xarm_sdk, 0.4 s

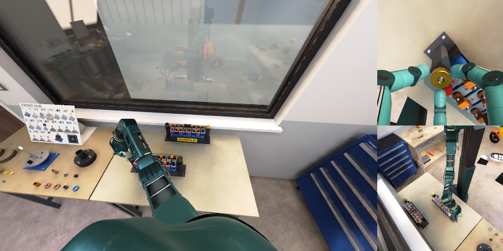R 220 550 1006, 1 0 -100, 72 -70 0, 37, tips 0 -26 151, 22 13 152, -24 14 152. Base. Head 34 46. Camera 96 44 1651, 57 39 -72, 56 -83 0
arm.set_servo_cartesian([220.2, 550.1, 1005.6, 179.9, -0.4, 45.9])
arm.set_gripper_position(210)
arm.move_thumb(0.0, -26.3, 151.5)
arm.move_index(21.8, 12.6, 151.6)
arm.move_middle(-24.4, 14.1, 151.6)
base.move(0.0, 0.0, 0.0)
head.move(34.3, 45.9)

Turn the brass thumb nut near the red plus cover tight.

arm.set_servo_cartesian([220.2, 550.9, 1006.2, 179.9, 0.1, 74.3])
arm.set_gripper_position(168)
arm.move_thumb(0.0, -21.8, 150.7)
arm.move_index(16.6, 9.5, 150.3)
arm.move_middle(-18.9, 11.2, 150.4)
